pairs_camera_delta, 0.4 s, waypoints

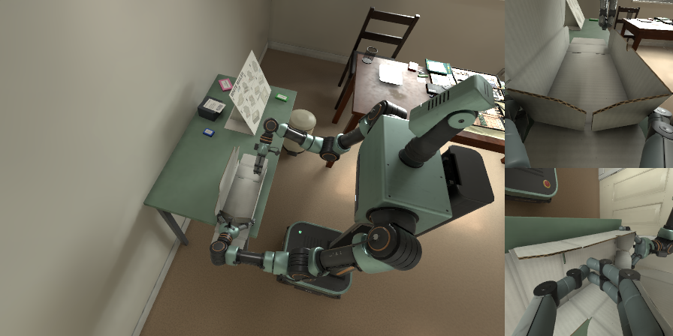R 27 17 1194, -24 94 23, -16 19 -97, 0, tips 0 -7 145, 12 5 146, -12 5 146. L -75 221 1133, 23 -46 86, 96 26 -12, 126, tips 0 84 139, 12 -89 136, -12 -84 139. Base. Camera 1906, 5 -53 -84

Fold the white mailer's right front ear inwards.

R: position x=+78 y=-16 z=+28 rotation rx=-0.1 ry=+0.0 rz=-0.5 thumb thumb_x=+0 thumb_y=+10 thumb_z=-5 index index_x=+0 index_y=-8 index_z=-3 middle middle_x=+0 middle_y=-8 middle_z=-3 | L: position x=-1 y=+1 z=+2 rotation rx=-0.1 ry=-0.3 rz=+0.0 thumb thumb_x=+0 thumb_y=-17 thumb_z=+7 index index_x=+0 index_y=+2 index_z=+1 middle middle_x=+0 middle_y=+29 middle_z=+10 | base forward=+1 left=+0 turn_left=+0.0
